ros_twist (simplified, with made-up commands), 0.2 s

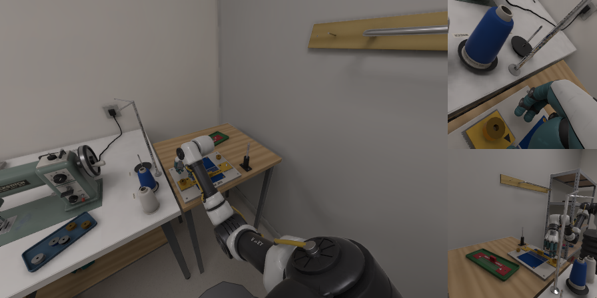R 584 -225 63, 6 0 -100, 93 37 6, 40, tips 15 19 124, 24 74 125, 6 75 125, -10 40 65, -21 39 59. Base. Head -38 35. Camera 63 -57 567, 65 -50 -58, -61 -79 0

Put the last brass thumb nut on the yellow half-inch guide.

twist: {linear: {x: 0.028, y: -0.131, z: 0.012}, angular: {x: 0.02, y: -0.39, z: -0.62}}
gripper: {position: 0.040}
thumb: {thumb_x: 0.000, thumb_y: 0.000, thumb_z: 0.000}
index: {index_x: 0.000, index_y: 0.000, index_z: 0.000}
middle: {middle_x: 0.000, middle_y: 0.000, middle_z: 0.000}
ring: {ring_x: 0.000, ring_y: -0.005, ring_z: 0.006}
little: {little_x: 0.000, little_y: 0.000, little_z: 0.000}
cmd_vel: {linear: {x: 0.000, y: 0.000}, angular: {z: 0.00}}
head: {pan: 0.00, tilt: 0.00}
